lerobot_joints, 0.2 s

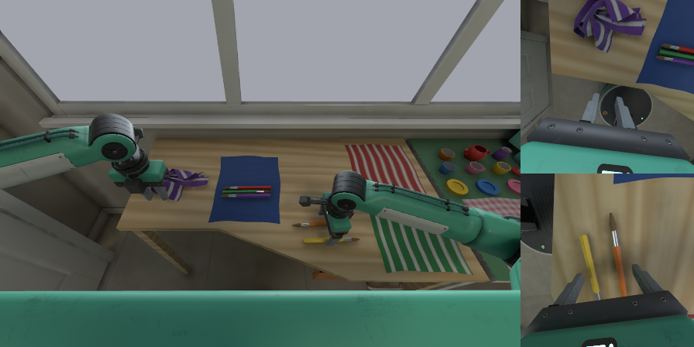R joints 43 51 -70 128 57 -92 -23, 397 -208 776, 0 0 -100, 100 6 0, 92. L joints 78 66 -86 130 82 -88 64, 430 282 912, 0 0 -100, 0 -100 0, 30. Torso joints 612. Base. Head 0 52. Camera 129 0 1396, 61 0 -79, 0 -100 0
{"right_j1.pos": 43.0, "right_j2.pos": 51.4, "right_j3.pos": -70.1, "right_j4.pos": 127.5, "right_j5.pos": 56.8, "right_j6.pos": -92.2, "right_j7.pos": -23.0, "right_grip.pos": 83, "left_j1.pos": 78.1, "left_j2.pos": 65.8, "left_j3.pos": -85.6, "left_j4.pos": 130.0, "left_j5.pos": 82.3, "left_j6.pos": -88.0, "left_j7.pos": 64.2, "left_grip.pos": 28, "t1.pos": 611.7, "forward.pos": 0.0, "left.pos": 0.0, "turn_left.pos": 0.0, "pan.pos": -0.1, "tilt.pos": 52.0}

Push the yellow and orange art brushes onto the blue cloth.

{"right_j1.pos": 42.7, "right_j2.pos": 51.7, "right_j3.pos": -70.2, "right_j4.pos": 127.4, "right_j5.pos": 56.5, "right_j6.pos": -91.8, "right_j7.pos": -23.2, "right_grip.pos": 83, "left_j1.pos": 78.1, "left_j2.pos": 65.8, "left_j3.pos": -85.6, "left_j4.pos": 130.0, "left_j5.pos": 82.3, "left_j6.pos": -88.0, "left_j7.pos": 64.2, "left_grip.pos": 28, "t1.pos": 611.8, "forward.pos": 0.0, "left.pos": -0.1, "turn_left.pos": 0.0, "pan.pos": -0.1, "tilt.pos": 52.0}
